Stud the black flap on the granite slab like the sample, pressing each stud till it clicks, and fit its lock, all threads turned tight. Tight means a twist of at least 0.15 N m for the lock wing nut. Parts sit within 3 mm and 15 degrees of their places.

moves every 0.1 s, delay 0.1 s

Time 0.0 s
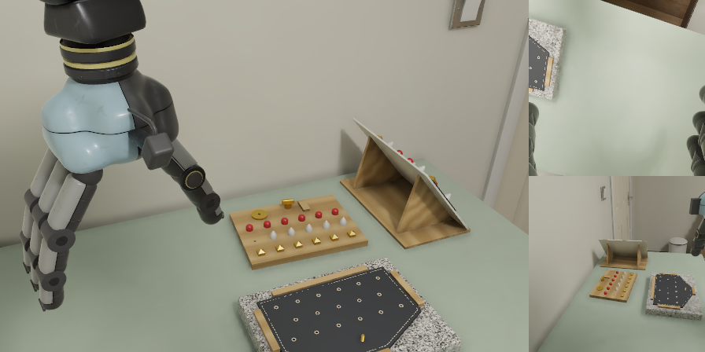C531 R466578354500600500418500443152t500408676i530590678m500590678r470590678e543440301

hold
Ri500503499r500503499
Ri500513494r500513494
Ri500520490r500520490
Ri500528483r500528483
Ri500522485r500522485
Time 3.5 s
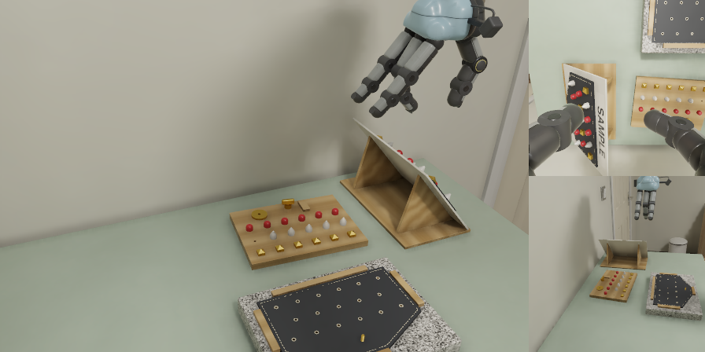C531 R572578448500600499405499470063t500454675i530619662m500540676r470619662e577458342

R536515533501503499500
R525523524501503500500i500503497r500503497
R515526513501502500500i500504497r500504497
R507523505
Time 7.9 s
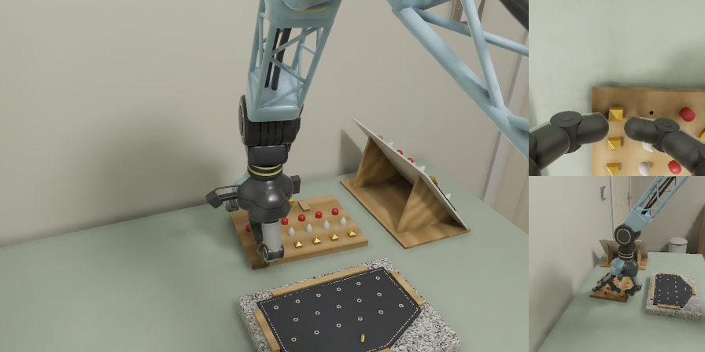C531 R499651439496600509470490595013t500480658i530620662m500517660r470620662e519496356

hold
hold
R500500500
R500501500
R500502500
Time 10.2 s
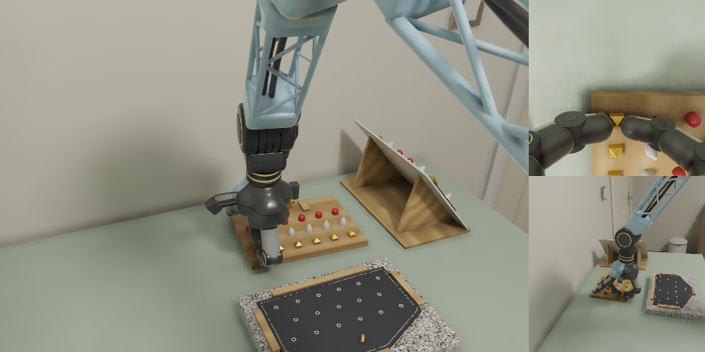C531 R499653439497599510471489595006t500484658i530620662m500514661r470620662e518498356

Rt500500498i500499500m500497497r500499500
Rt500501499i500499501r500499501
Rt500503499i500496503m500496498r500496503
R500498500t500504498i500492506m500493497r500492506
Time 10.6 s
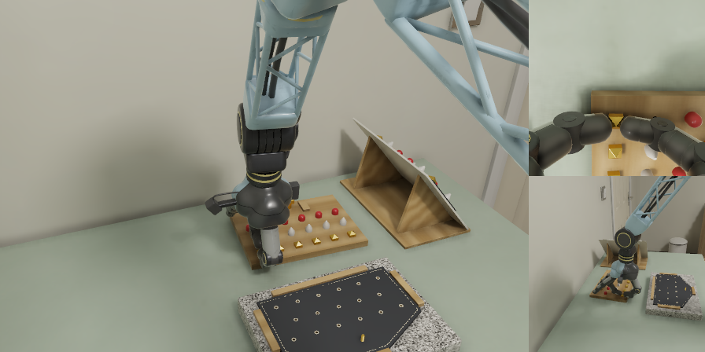C531 R499653439497599510471489595007t500483658i530619662m500513660r470619662e518498356

R500494500t500505498m500492496
R500487500t500506497i500492505m500491495r500492505
R500478495i500492505r500492505
R502468483499499500500i500492505r500492505
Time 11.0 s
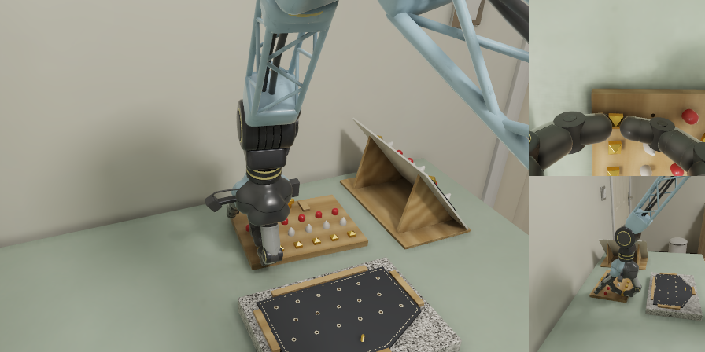C531 R499651439497599510471489595007t500483658i530611668m500513660r470611668e518496355

R505467467498498499500i500492505r500492505
R508478450498497499500i500493504r500493504
R509491440498497499500
R509498440497497499500
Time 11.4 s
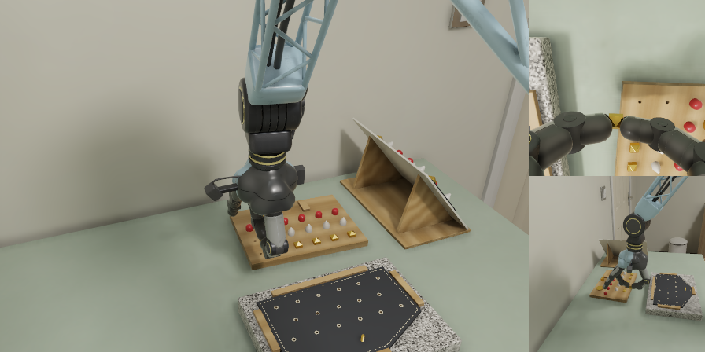C531 R501639426497600509469491595006t500483658i530601674m500513660r470601674e520482347

R508500448i500498501r500498501
R506503458498498499500
R504504467498498499500
R503504479498499499500
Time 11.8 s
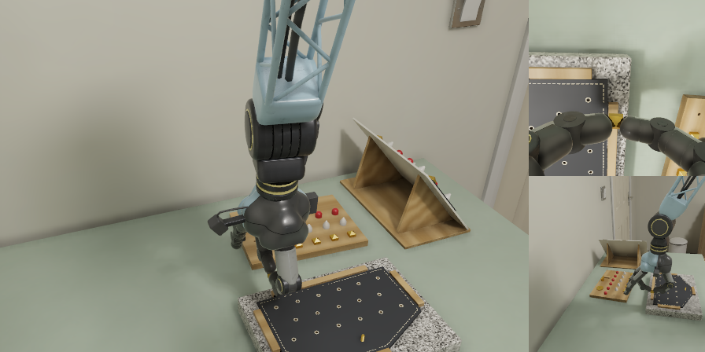C531 R504639404498600507466493594006t500483658i530599675m500513660r470599675e522473338

R503504489
hold
R501501499
hold
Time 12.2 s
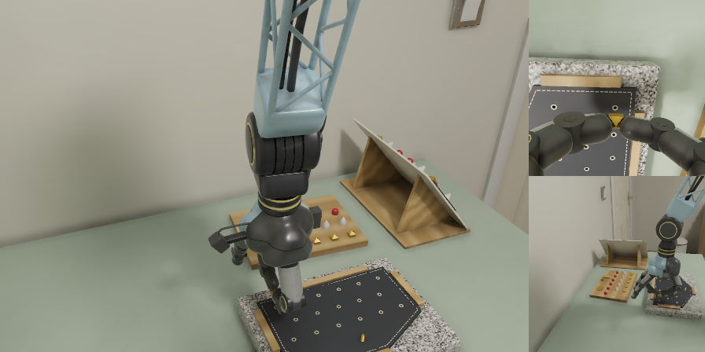C531 R505640398499600506465494593006t500483658i530598675m500513660r470598675e522471337

hold
R499505500t500507496i500499500m500489495r500499500
R499510500t500510494m500486492
R500512500i500499500m500485491r500499500
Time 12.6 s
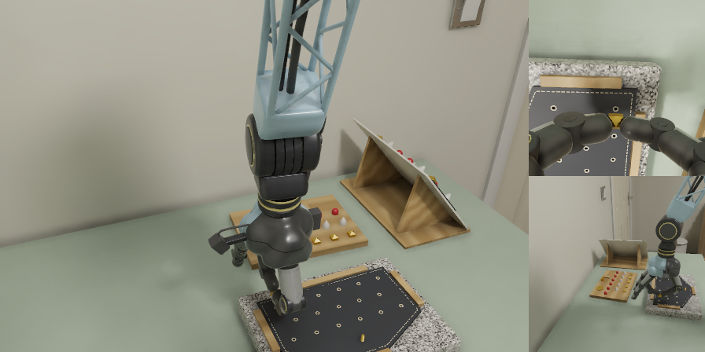C531 R505642398499600505465495593006t500483658i530597675m500513660r470597675e521472338

R500510501i500498501r500498501
R500508500m500484491
R500508500
R500509500
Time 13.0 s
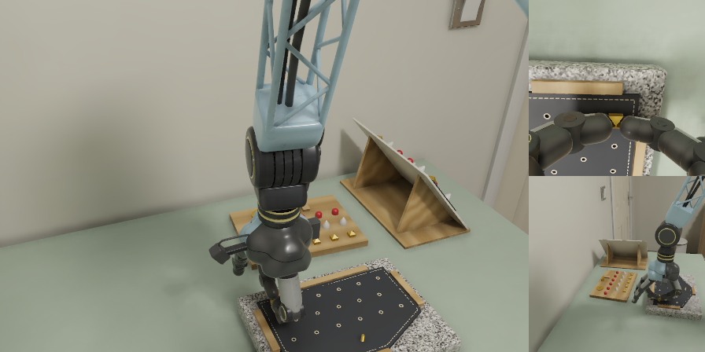C531 R505646398499600505465495593006t500483658i530596676m500513660r470596676e521475340

R499509500
R499507500
hold
hold
R499505500t500505498m500492497
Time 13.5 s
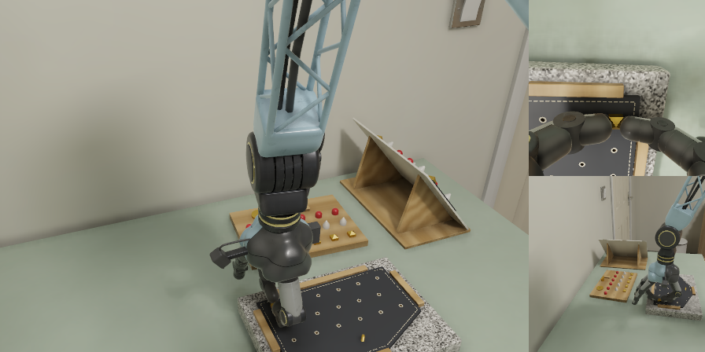C531 R505647398499600505465494593007t500483657i530595676m500513660r470595676e520476341

R499503500t500500501m500499500
R499502500t500499500m500501500
R499501500
R499499500t500498500m500502500
R500497500t500498500
R500490500t500498500i500502499m500503500r500502499
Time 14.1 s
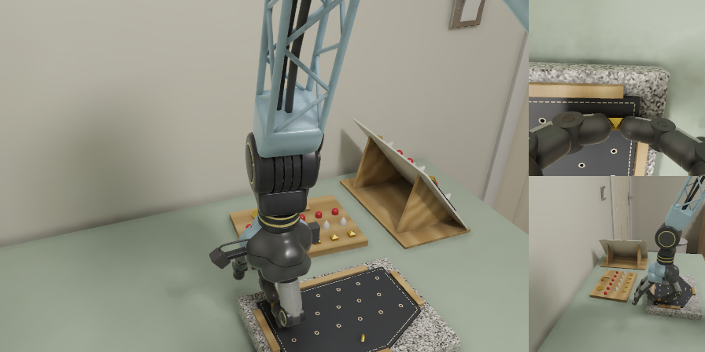C531 R504648398499600505465495593009t500482657i530595676m500514660r470595676e520476341

R500484503500499500500t500499500i500515492r500515492
R500482518500495500500i500520488r500520488
R500484535500490500500i500520487r500520487
R500490552500487500500i500515489r500515489
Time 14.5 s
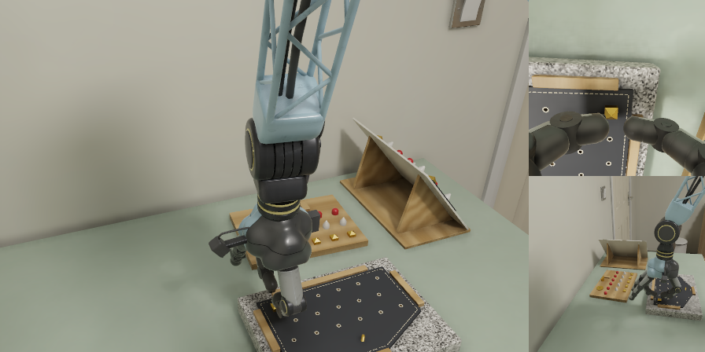C531 R504642401498600505462494592013t500481657i530607670m500516660r470607670e522474340

R501496561500486500500i500511492r500511492e510522527
R501500564499485500500
R500500564500486500500i500503497r500503497
R501500558501487500500
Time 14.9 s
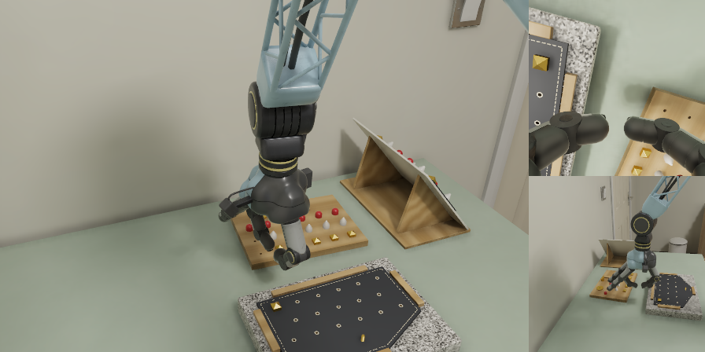C531 R504639424498600504444495583013t500480657i530623658m500517660r470623658e526482350

R500502550501488501500i500503497r500503497
R500505540501490501500i500505496r500505496
R501507531501493501500
R500508519501495500500i500503497r500503497
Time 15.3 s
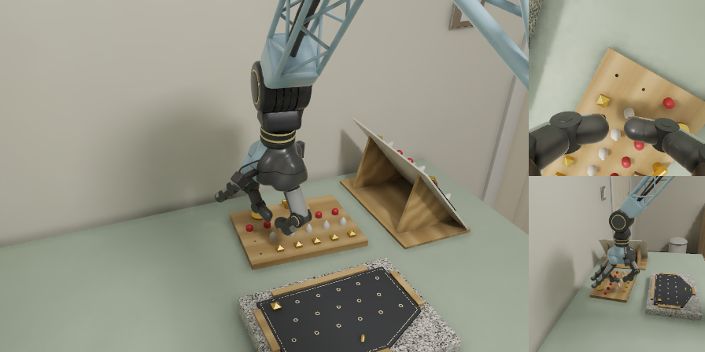C531 R505640446497600503430496572013t500480657i530622660m500517660r470622660e531494361

R500508509501497500500
R500505503
hold
hold
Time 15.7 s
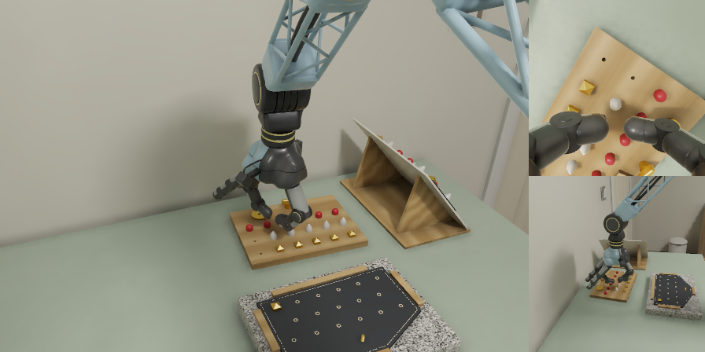C531 R505644451497600503427495568013t500480657i530625657m500517660r470625657e532499364

hold
R499507500
R499514499
R499519499
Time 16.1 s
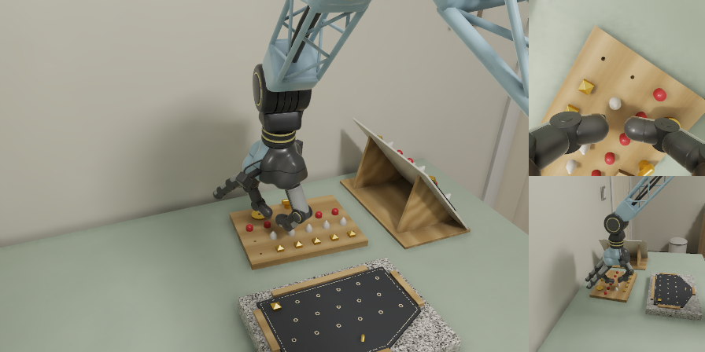C531 R505644451496600504427495568013t500480657i530625657m500517660r470625657e532499364

R499518500
R500515500
R500509500t500502500m500499500
R500505499t500505500m500496500
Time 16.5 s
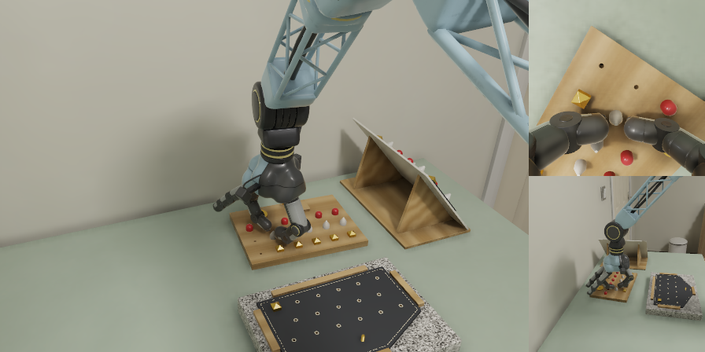C531 R504652451497600504427495568013t500480657i530625657m500517660r470625657e531504366

hold
R500502500t500504500m500496500
Rt500500501m500495500
Rt500500499i500498502m500498499r500498502
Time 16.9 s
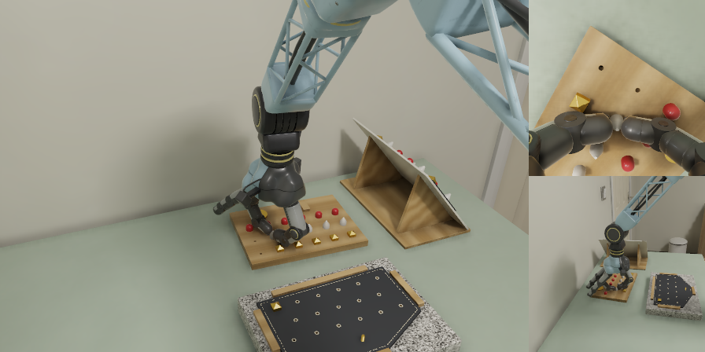C531 R504653451497600504427495568007t500484658i530625657m500514660r470625657e531505367

Ri500493506m500498498r500493506
Rt500502498m500497497
R501499499t500504498i500492506m500494497r500492506
R500496499t500506497i500492506m500490495r500492506
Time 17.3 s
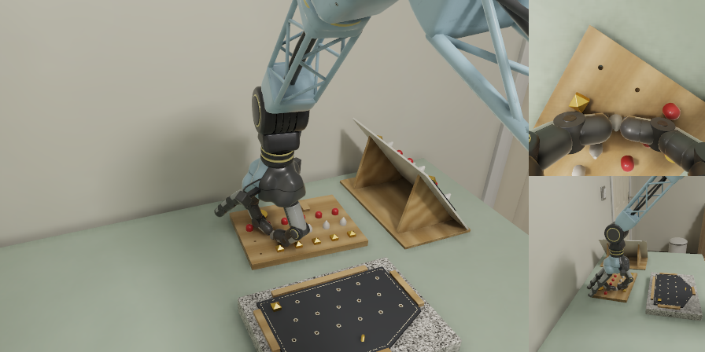C531 R504653451497600504427495568007t500483657i530620661m500513660r470620661e531505367

R500490500i500492506r500492506
R500482499500501500500t500507496i500492505m500489494r500492505
R502472490499505500500i500492505r500492505
R504466478499509500500t500508496i500492505r500492505
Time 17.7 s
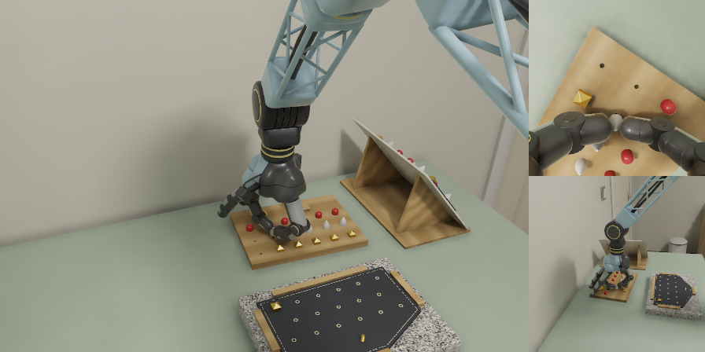C531 R505649451497600504427495568006t500483658i530610668m500513660r470610668e532502366

R508473460500512500500i500492505r500492505
R511485446500514500500i500492504r500492504
R511495438499515500500
R511498437498515499500i500496502r500496502
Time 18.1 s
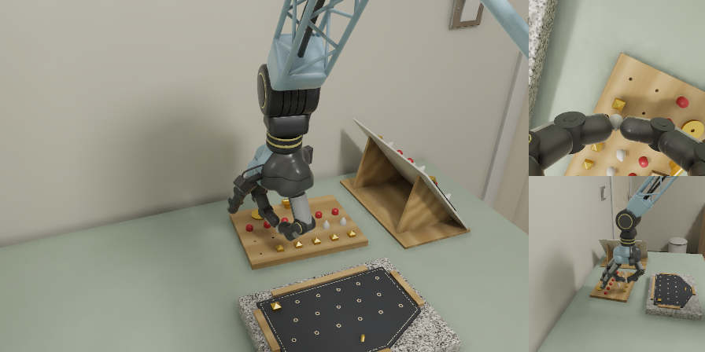C531 R507639436497600505439494579006t500484658i530601674m500513660r470601674e531486356

R511500442498514499500i500496502r500496502e490475473
R510501450499512499500
R508502460499509499500
R506503468498507499500
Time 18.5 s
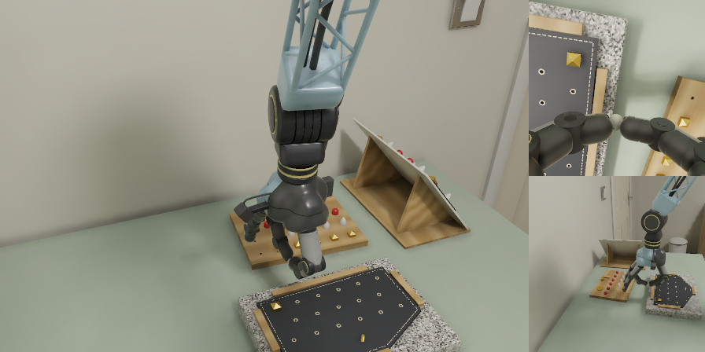C531 R512638412498600504457495590006t500484658i530596676m500513660r470596676e528474344

R504504479499505500500
R502505487499503500500
hold
R500501498
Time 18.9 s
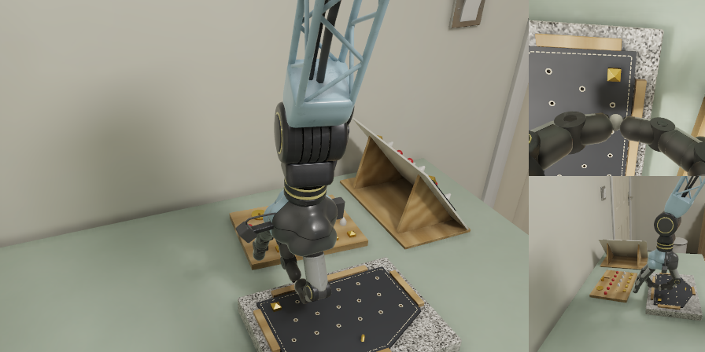C531 R514640402498600504464496593006t500484658i530595676m500513660r470595676e528471341

hold
hold
R499505500t500509495i500500499m500487494
R498510499t500512493m500483490r500501499
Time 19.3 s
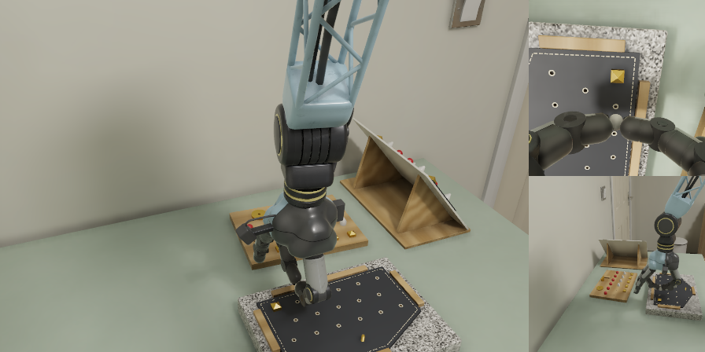C531 R514640401499600503464496593006t500484658i530595676m500513660r470595676e527471341

R499512499m500482490
R499511499t500513493i500501500m500481489r500500499
R500509500
R500508500i500500501r500499501
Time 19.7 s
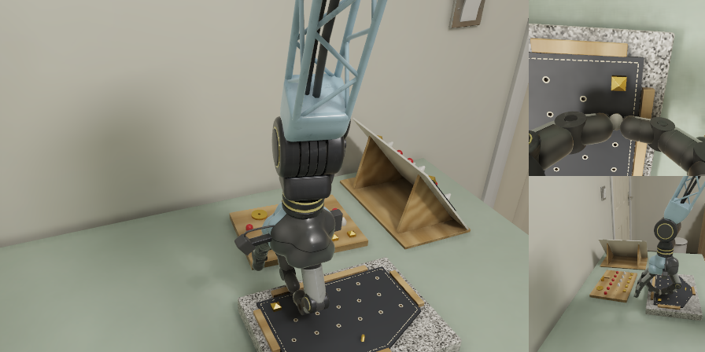C531 R513645401499600503464497593006t500484658i530595676m500513660r470595676e526474343

R500508500t500512492
R500509500
R500508500
hold
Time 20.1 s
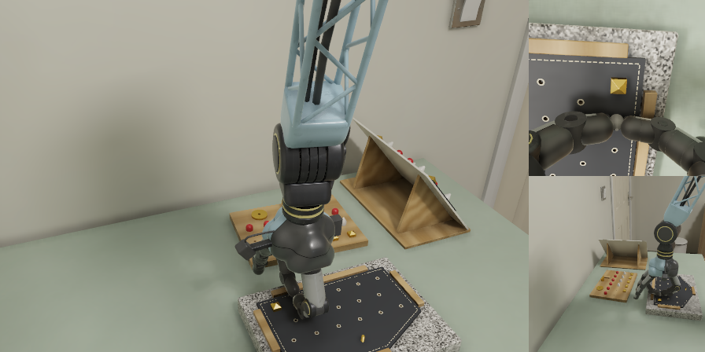C531 R513647401499600503464496593006t500484658i530595676m500514660r470594677e526476345

hold
R499505500t500506497m500489495
R499503500t500500501m500499500
R499502499t500499500m500501500
R500500499
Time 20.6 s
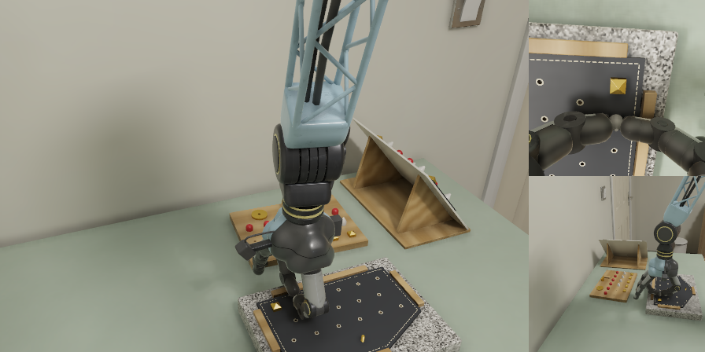C531 R513647401499600503464496593006t500484658i530595677m500513660r470594677e526476345

R500498500t500499500m500502500
R500496500t500498500
R500490501t500498500i500505497m500503500r500506497
R499483504500497500500t500498500i500517491m500502500r500517491
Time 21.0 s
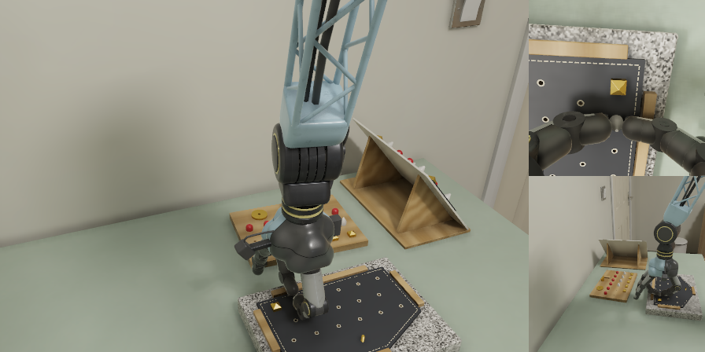C531 R513647401499600503464497593009t500483658i530595677m500515660r470594677e526476344

R493481521500490500500i500522486r500523486
R485485540500482500500i500520486r500521486
R480493556500476500500i500512491r500514489
R478498563501473500500i500509493r500508493
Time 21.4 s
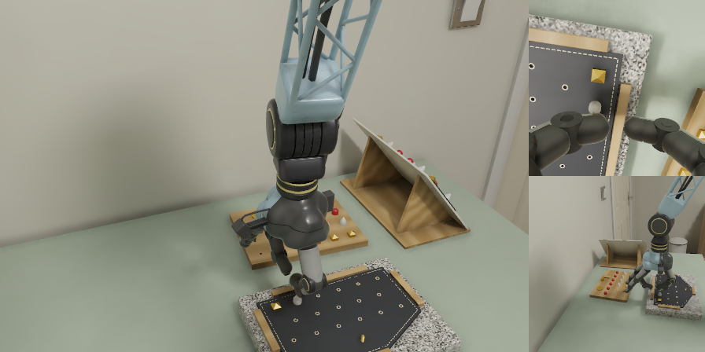C531 R510640409498600503451496587013t500481658i530615665m500517660r470615665e528475345

R477499565501472501500i500505496r500505496
R476500565501472501500e506538531
R479501561501474501500i500502498
R480502554501477501500i500501499
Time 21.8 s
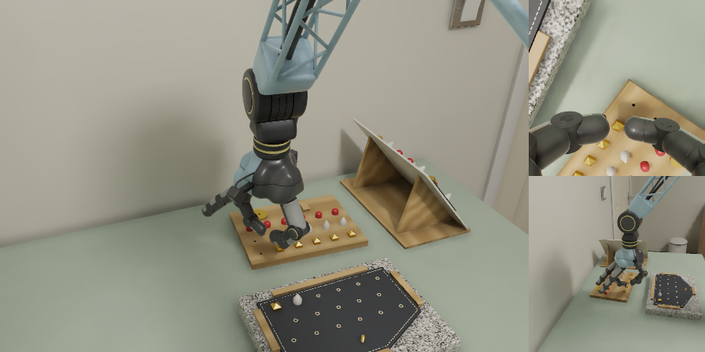C531 R501639436497600502421496561013t500481658i530624658m500517660r470625657e531488357

R484504544501481501500
R488506534501485501500
R492509521501490501500
R497509511502494501500
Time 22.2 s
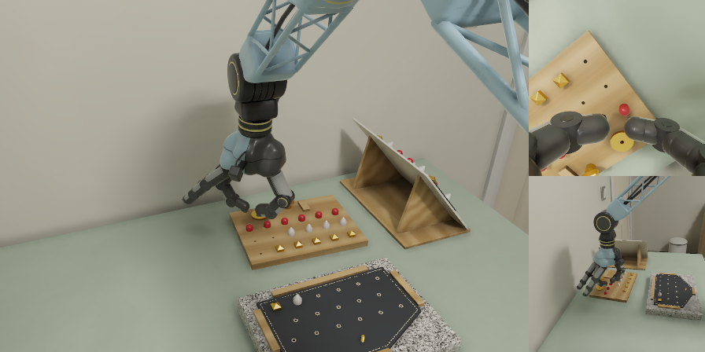C531 R494641455496600500407496536013t500481658i530624657m500517660r470625657e533505367

R499506503
hold
R499500499500500500500
hold
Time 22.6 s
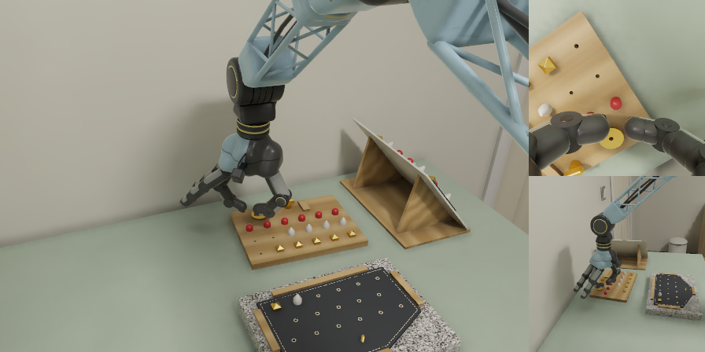C531 R493643458495600502405495531013t500481658i530624657m500517660r470625657e533508369

R500500500
R500501500
R500506500
R500513500
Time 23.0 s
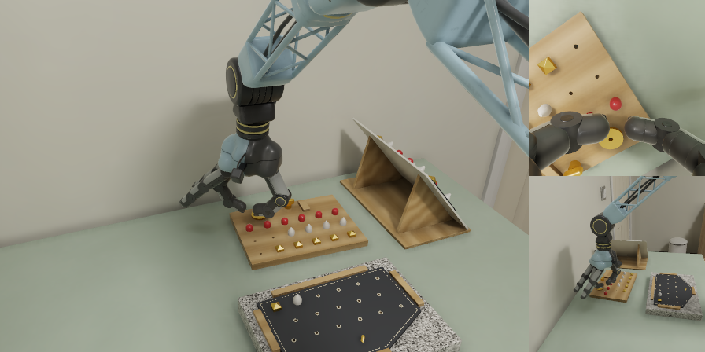C531 R493644458495600502405495531013t500481658i530624657m500517660r470625657e533508369

R500518500
R500519500
R500514500
R500509499t500502500m500498500
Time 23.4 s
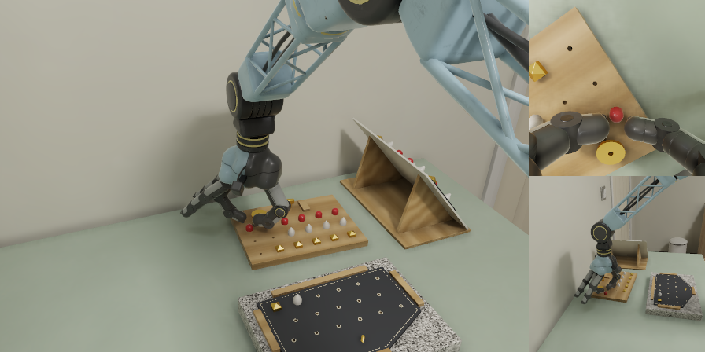C531 R493651458495600501405495531013t500481658i530624657m500517660r470625657e532513370

R500504499t500505500m500495500
R500502499
R500501500t500504500m500495500
Rt500500499m500498499
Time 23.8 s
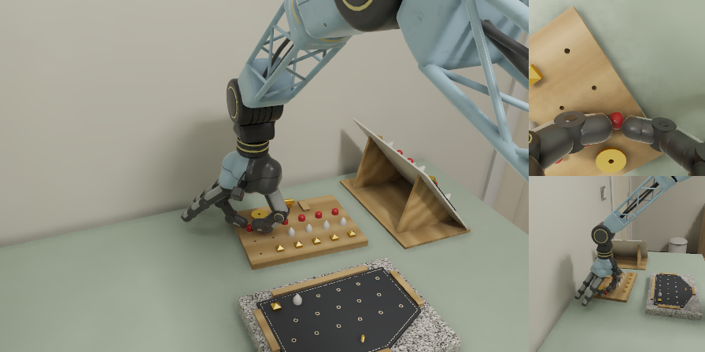C531 R493652458495600501405495531007t500484658i530624657m500515661r470625657e532514371

Rt500500499i500495504m500496498r500497502
Ri500493506r500495504
Rt500503499i500492506m500495498r500495504
R500499500t500505498i500492506m500492496r500492506
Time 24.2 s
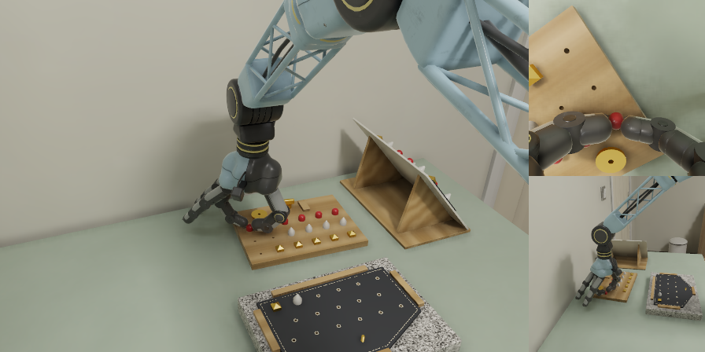C531 R493653458495600501405495531007t500483658i530620661m500514660r470621660e532514371

R500497500t500508496i500492506m500488493r500492506
R500491500i500492505r500492506
R501483498500501500500i500492505r500492505
R504473492500507500500i500492505r500492505
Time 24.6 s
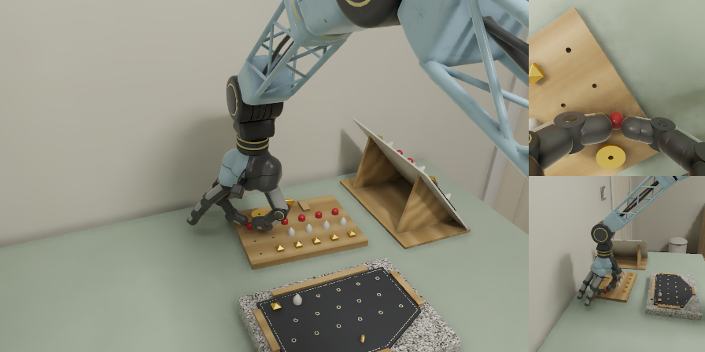C531 R493650458495600502405495531007t500483658i530610668m500514660r470612667e532513371

R510468483500514500500i500492505r500492505
R518473467500520500500i500492505r500492505
R527484453500523500500i500492504r500492505
R531494446500524500500
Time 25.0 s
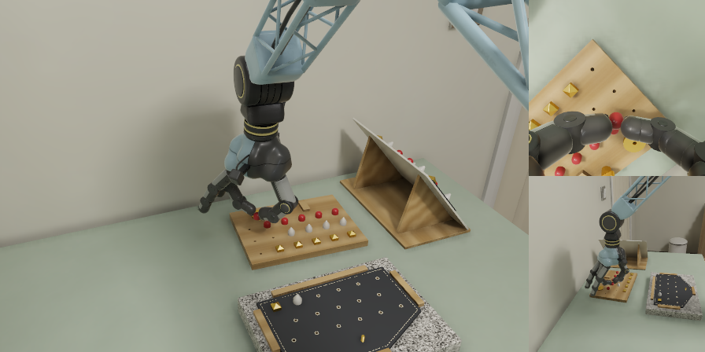C531 R498639448495600503414494551007t500483658i530600674m500514660r470602673e533499364

R531498445499524500500
R530500445499523500500i500497501
R531500447499523500500e497471475
R527500452499521500500e496476478
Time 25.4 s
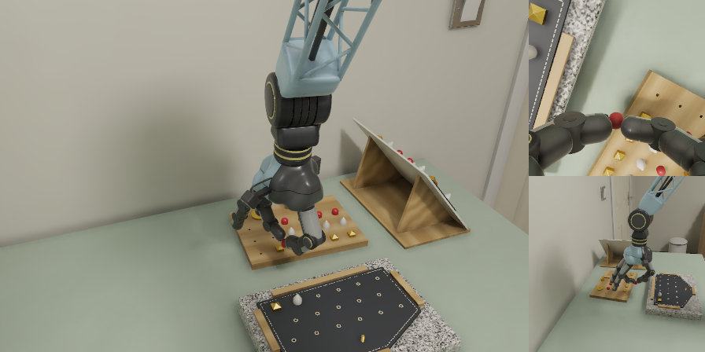C531 R511638425496600505437493577007t500483658i530595676m500514660r470598675e534481353

R523501458499518499500e498481482
R519502467499514499500e499487487
R515503474499511499500
R510504483499508500500
